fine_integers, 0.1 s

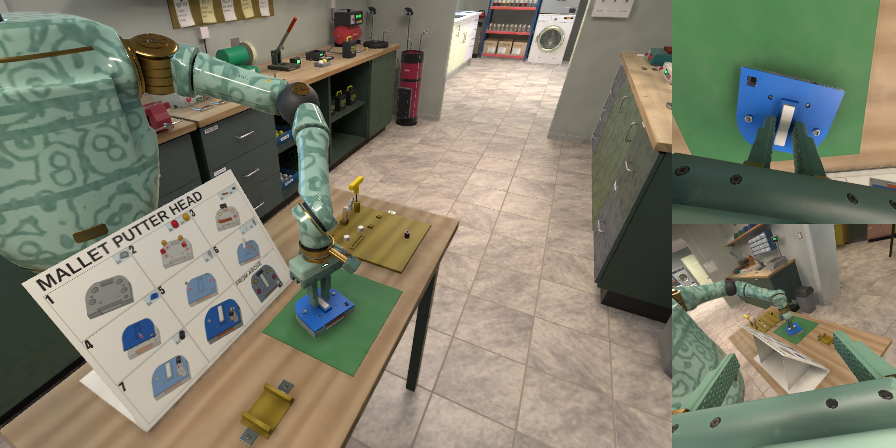R 347 -283 432, 23 94 -26, 95 -28 -14, 110. L 466 332 39, 1 0 -100, 1 -100 0, 21. Base. Camera 939 -11 622, -64 53 -56, 65 76 -1
34740,-28318,43232,-16643,-11165,-11325,11000,46577,33200,3908,31404,204,91,2093,0,0,0

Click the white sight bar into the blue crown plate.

34730,-28327,43188,-16641,-11164,-11328,11000,46574,33206,3961,31410,207,84,2093,-7,6,2
